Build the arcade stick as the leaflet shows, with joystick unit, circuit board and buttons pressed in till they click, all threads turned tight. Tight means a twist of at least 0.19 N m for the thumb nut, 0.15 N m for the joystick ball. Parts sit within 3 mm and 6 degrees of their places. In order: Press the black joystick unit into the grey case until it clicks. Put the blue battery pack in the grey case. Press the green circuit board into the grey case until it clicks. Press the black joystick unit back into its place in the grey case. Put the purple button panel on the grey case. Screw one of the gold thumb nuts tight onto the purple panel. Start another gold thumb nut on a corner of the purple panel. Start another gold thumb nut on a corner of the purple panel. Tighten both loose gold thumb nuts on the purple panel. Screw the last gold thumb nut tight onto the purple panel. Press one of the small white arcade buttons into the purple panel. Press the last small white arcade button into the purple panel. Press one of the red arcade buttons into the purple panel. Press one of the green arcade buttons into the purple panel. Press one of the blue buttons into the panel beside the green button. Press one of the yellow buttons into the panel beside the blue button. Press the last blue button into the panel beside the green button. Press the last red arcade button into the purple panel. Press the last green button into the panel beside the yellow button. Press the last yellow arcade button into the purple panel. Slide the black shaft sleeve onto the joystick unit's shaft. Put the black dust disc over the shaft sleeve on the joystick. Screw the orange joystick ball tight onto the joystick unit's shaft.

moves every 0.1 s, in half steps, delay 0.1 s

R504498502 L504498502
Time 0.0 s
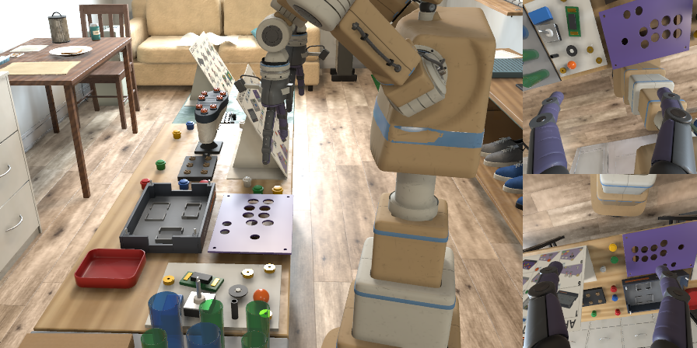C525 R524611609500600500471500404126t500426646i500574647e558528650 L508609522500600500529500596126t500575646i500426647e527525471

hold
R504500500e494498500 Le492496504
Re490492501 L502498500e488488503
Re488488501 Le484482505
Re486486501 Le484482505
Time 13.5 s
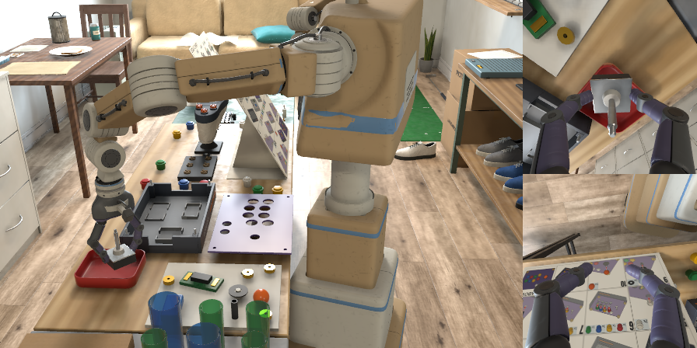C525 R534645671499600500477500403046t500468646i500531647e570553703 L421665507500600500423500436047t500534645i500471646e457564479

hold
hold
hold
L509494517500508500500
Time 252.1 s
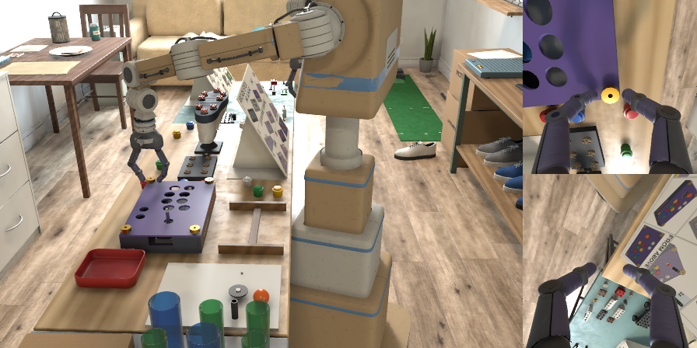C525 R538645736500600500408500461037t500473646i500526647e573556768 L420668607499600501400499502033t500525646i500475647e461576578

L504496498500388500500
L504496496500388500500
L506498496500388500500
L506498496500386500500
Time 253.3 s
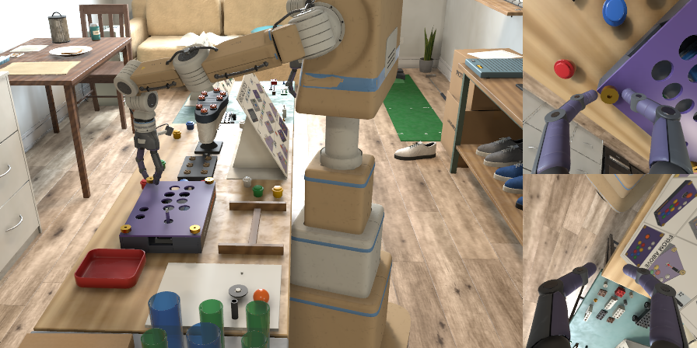C525 R538645736500600500408500461037t500473646i500526647e573556768 L420667607500600500577500436033t500525646i500475647e462581579

L504498498500388500500
L504498496500392500500
L504502496500434500500
L504506496500474500500
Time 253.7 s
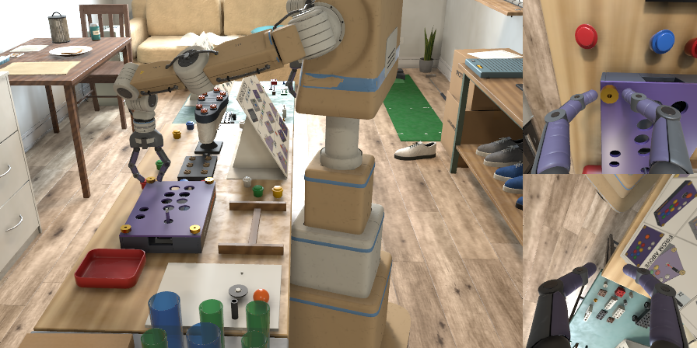C525 R538645736500600500408500461037t500473646i500526647e573556768 L420668607500600500599500511033t500525646i500475647e463583579

hold
hold
Lt500500501
hold
hold
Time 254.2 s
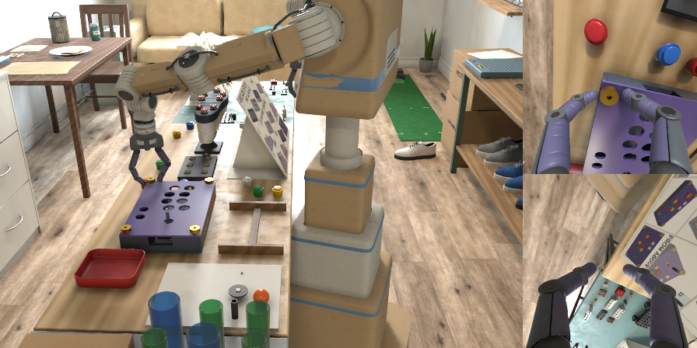C525 R538645736500600500408500461037t500473646i500526647e573556768 L420668607500600500598500522033t500525646i500475647e463583580

L504496496
L504494496
L504494496
hold
hold
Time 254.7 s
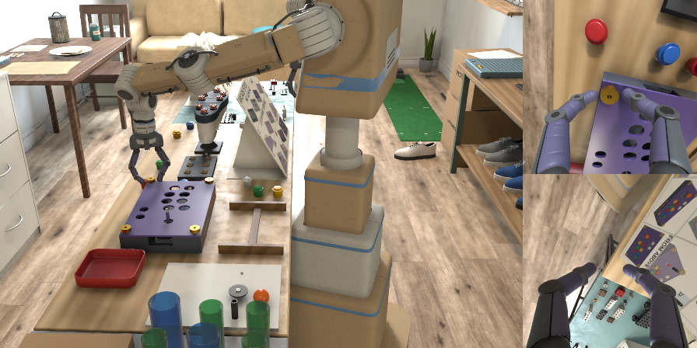C525 R538645735500600500408500461037t500473646i500526647e573556768 L420668607500600500598500522033t500525646i500475647e463583580

Lt500494500i500506500
hold
Lt500494500
Lt500494500i500506500
Lt500496498i500506498
Lt500491496i500513495
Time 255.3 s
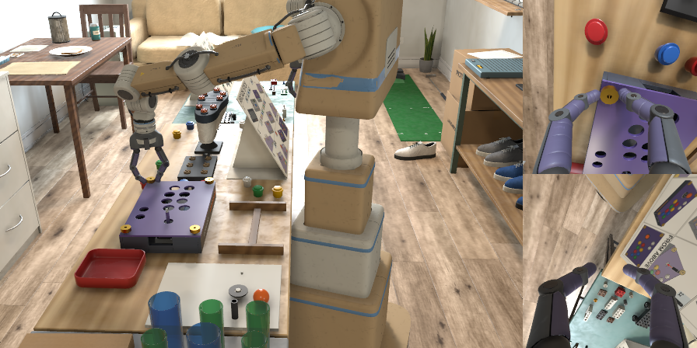C525 R538645736500600500408500461037t500473646i500526647e573556768 L420668607500600500598500522021t500519646i500481647e463583580

Lt500487494i500520491
Lt500486495
L504494498502506500500t500486495i500520492
L504494498502544500500
L504496498500586500500
L504496498500608502500
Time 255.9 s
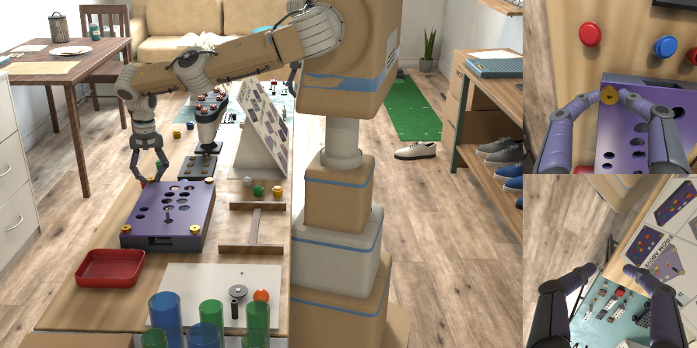C525 R538645735500600500408500461037t500473646i500526647e573556768 L420668607500600501600500501019t500518646i500482646e463583580

L504494496500612502500
L504494496500614500500
L504496496500614500500
L504496498500610502500
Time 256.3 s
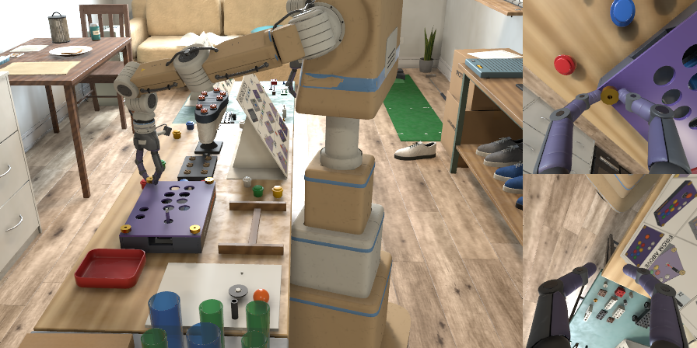C525 R538645735500600500408500461037t500473646i500526647e573556768 L420668607500600500570500428019t500518646i500483646e463581581

L506494498500612502500
L506494498500612500500
L504496498500610500500
L506494498500610500500
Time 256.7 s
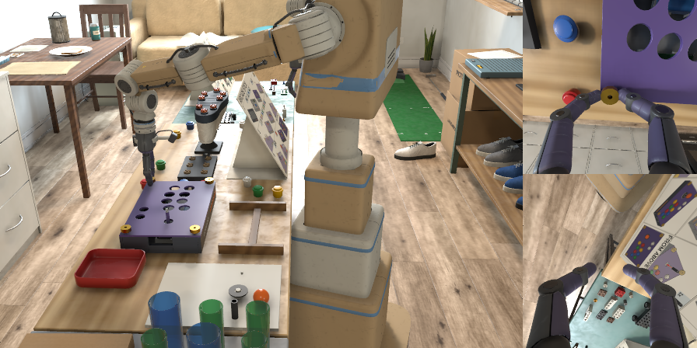C525 R538645735500600500408500461037t500473646i500526647e573556768 L420668607500600500496500400019t500518646i500483646e462581581

L506494498500612500500
L506496498500614502500t500486494i500517493
L506494498500612502500
L506494496500614500500
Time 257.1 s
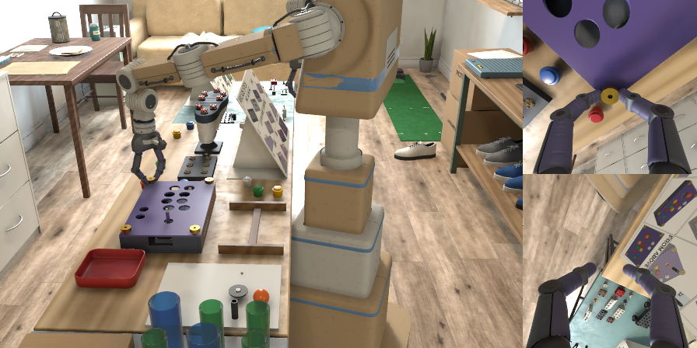C525 R538645735500600500408500461037t500473646i500526647e573556768 L420668607499600500425500434019t500518646i500483646e462579581

L506494496500612500500
L506494498500612502500
L506494496500612502500
L506494496500612500500
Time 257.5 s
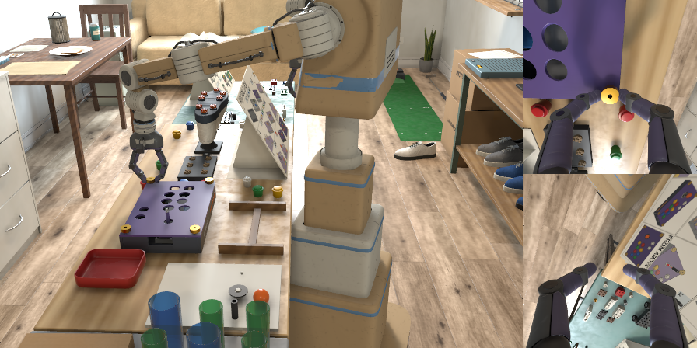C525 R538645735500600500408500461037t500473646i500526647e574556768 L420668607499600500400499509019t500518646i500483646e461578579

L506494496500612500500e494480506
L506494496500614500500
L506494496500610502500
L504494496500610502500
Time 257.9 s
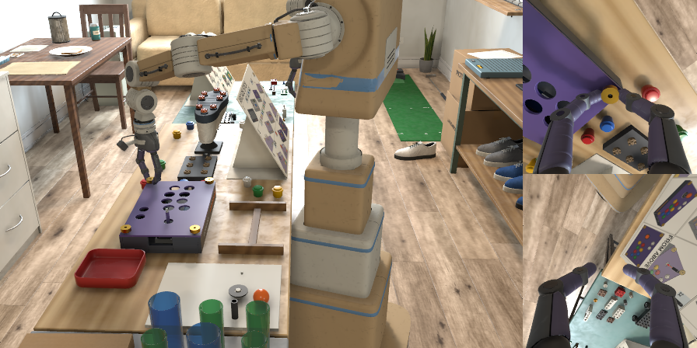C525 R538645736500600500408500461037t500473646i500526647e574556768 L420668607500600501446499584019t500518646i500483646e460573578

L504496496500612502500
L504494496500614500500
L504494496500604500500
L504496496500564500500
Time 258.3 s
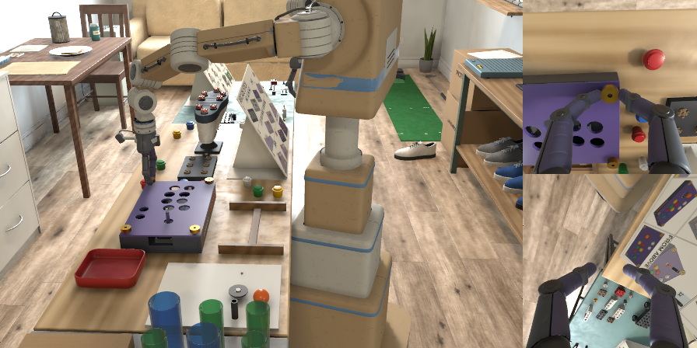C525 R538645735500600500408500461037t500473646i500526647e574556768 L420668607500600501515499599019t500518646i500483646e459570578

L504494496500524502500
hold
hold
Lt500490496i500513495
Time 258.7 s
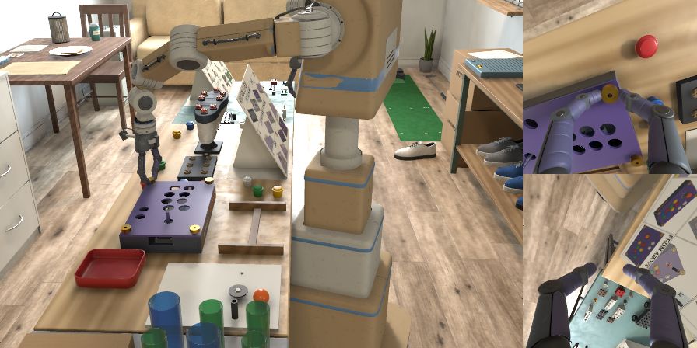C525 R538645736500600500408500461037t500473646i500526647e574556768 L420668607499600500534500594019t500518646i500482646e459569578

Lt500497499i500505499
Lt500501500i500499500
Lt500503500i500497500
L502496498t500505500i500495500
Lt500506500i500494500
Lt500504500i500496500
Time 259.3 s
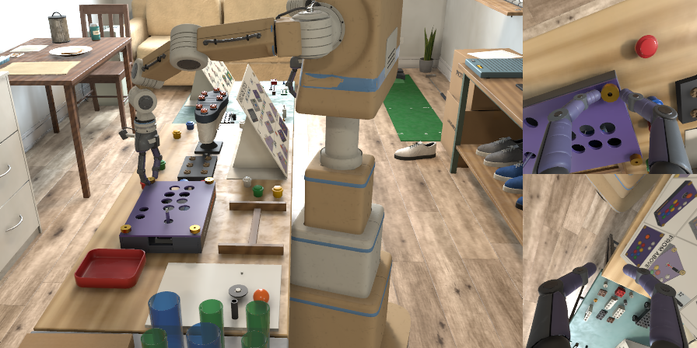C525 R538645735500600500408500461037t500473646i500526647e574556768 L420668607499600500533500594028t500523646i500478647e459568578

hold
hold
hold
L504498498500492500500
L502498498500458500500
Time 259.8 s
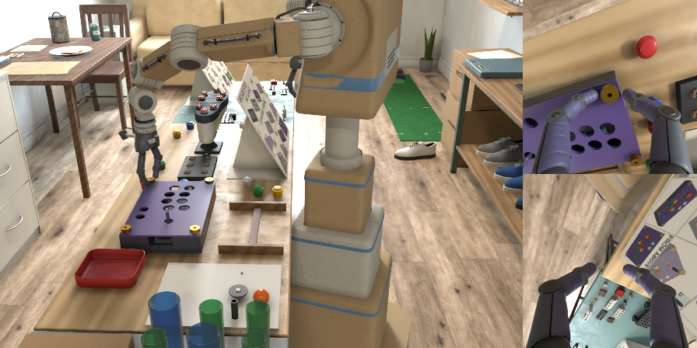C525 R538645735500600500408500461037t500473646i500526647e573556768 L420668607499600500533500595033t500525646i500476647e459569578

L502498498500420500500
L502496496502396500500
L504498496502392498500
L504498496500394498500
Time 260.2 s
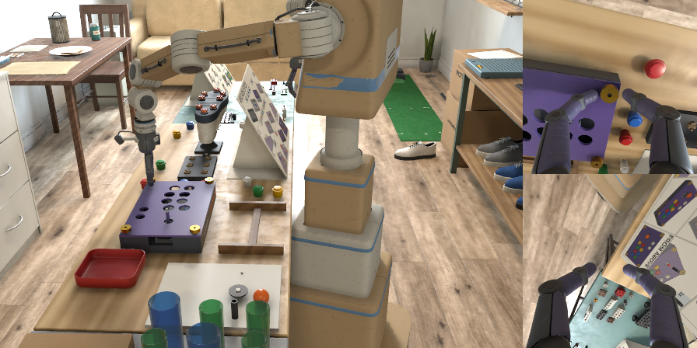C525 R538645736500600500408500461037t500473646i500526647e573556768 L420668607500600501467499594033t500525646i500476647e460572578

L504498496500392500500
L504496498500396500500
L504498496500394500500
L504496496500392500500
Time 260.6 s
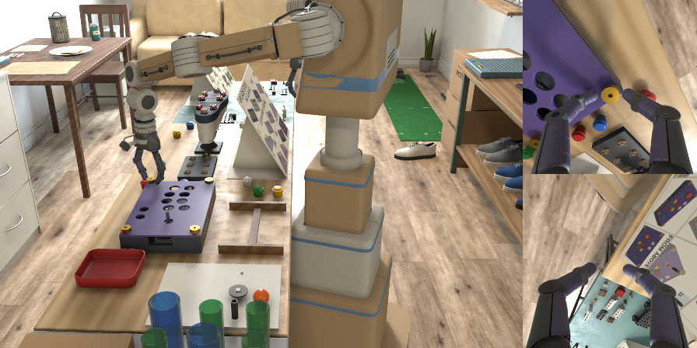C525 R538645736500600500408500461037t500473646i500526647e573556768 L420668607500600501415499553033t500525646i500476647e460575578

L504498496500394500500
L504496498500394500500
L506498498502394498500
L504496496502396500500
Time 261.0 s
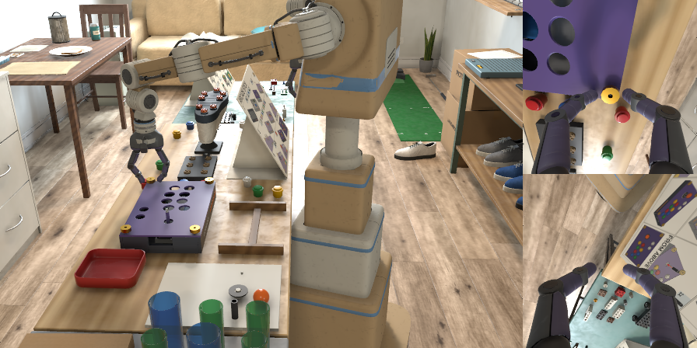C525 R538645736500600500408500461037t500473646i500526647e573556768 L420668607500600501405500469033t500525646i500476647e461578580

L504498494500394500500
L504496496500396500500
L506496498500394498500
L506498496502392498500
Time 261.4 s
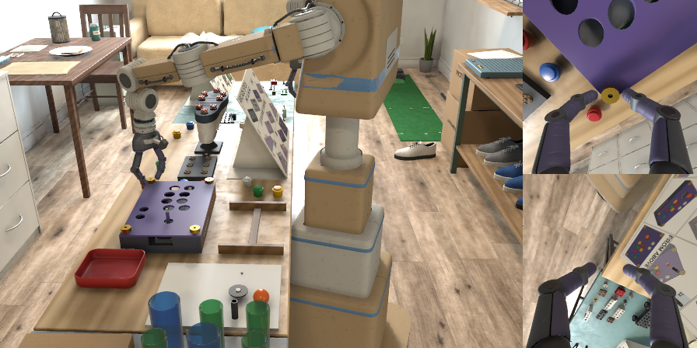C525 R538645735500600500408500461037t500473646i500526647e573556768 L420668607500600500445500416033t500525646i500476647e462579580

L506498496500396500500
L504496494500394500500
L504496496500394500500
L504496496500392500500
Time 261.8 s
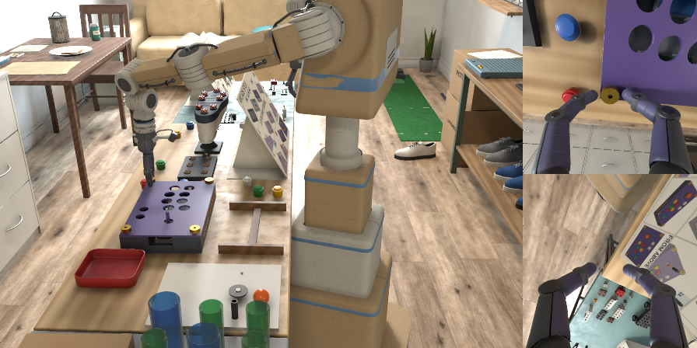C525 R538645736500600500408500461037t500473646i500526647e573556768 L420668607500600500518500402033t500525646i500476647e462580581

L506496498502392500500
L506496496502392500500
L504498496500394500500
L504498496500394500500
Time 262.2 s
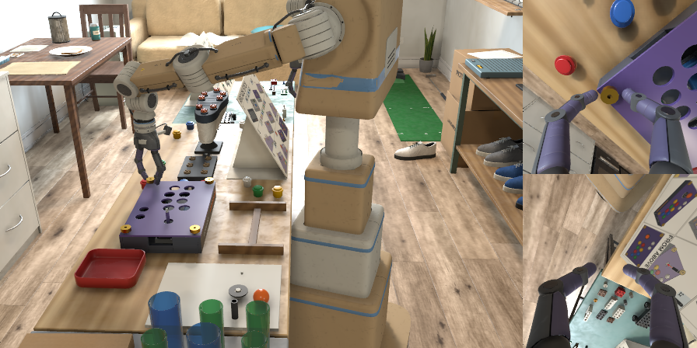C525 R538645735500600500408500461037t500473646i500526647e573556768 L420668607500600500588500452033t500525646i500476647e462582580

L504496498500396500500
L504496496500392500500
L504498496500400500500
L504498496502436500500
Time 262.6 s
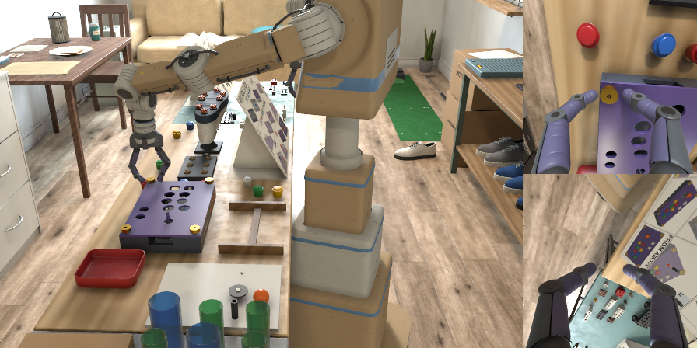C525 R538645736500600500408500461037t500473646i500526647e573556768 L420668607500600500599500516033t500525646i500476647e463582580

hold
L504496496500496502500
hold
hold
